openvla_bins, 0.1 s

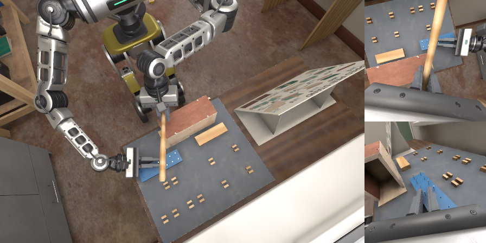R -105 166 758, 93 7 36, 7 93 -35, 12. L -61 -14 642, 9 64 76, -100 5 8, 12. Base. Camera 806, -6 -34 -94

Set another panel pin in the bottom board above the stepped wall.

128 128 128 128 128 128 22 128 128 128 128 128 128 0 128 128 128
